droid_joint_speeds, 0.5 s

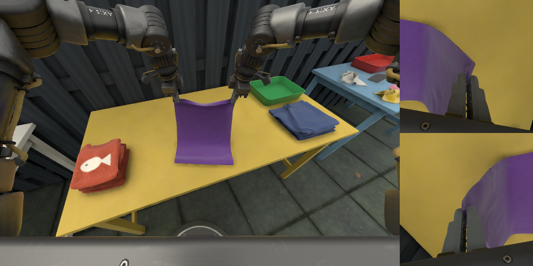R joints 121 15 -125 87 -57 20 74, 631 -153 1057, 23 7 -97, -97 1 -23, 4. L joints 120 10 -122 83 -58 21 73, 636 103 1057, 23 -8 -97, 97 -3 23, 4. Torso joints 727. Base. Camera 128 -1 1419, 65 0 -76, 0 -100 0

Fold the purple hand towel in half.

[-0.22, -0.08, -0.03, -0.34, 0.06, -0.05, -0.20, 1.00, -0.19, -0.11, -0.09, -0.34, 0.10, -0.03, -0.16, 1.00, 0.000, 0.000, 0.000, 0.000]
